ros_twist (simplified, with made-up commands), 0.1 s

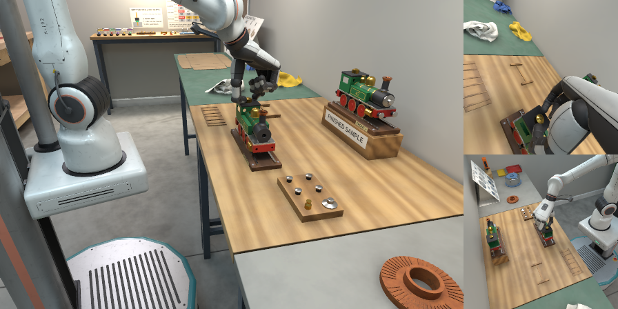R 509 -94 972, 0 0 -100, 95 30 0, 14, tips 25 41 155, 24 92 156, 9 61 105, -14 57 94, -30 55 85. Base. Camera 89 -829 1260, 39 79 -48, 90 -44 1

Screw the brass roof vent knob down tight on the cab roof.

twist: {linear: {x: 0.000, y: 0.000, z: 0.000}, angular: {x: 0.00, y: 0.00, z: 0.00}}
gripper: {position: 0.013}
thumb: {thumb_x: 0.006, thumb_y: 0.026, thumb_z: -0.002}
index: {index_x: 0.008, index_y: -0.032, index_z: -0.011}
middle: {middle_x: 0.000, middle_y: 0.000, middle_z: 0.000}
ring: {ring_x: 0.000, ring_y: 0.000, ring_z: 0.000}
little: {little_x: 0.000, little_y: 0.000, little_z: 0.000}
cmd_vel: {linear: {x: 0.000, y: 0.000}, angular: {z: 0.00}}
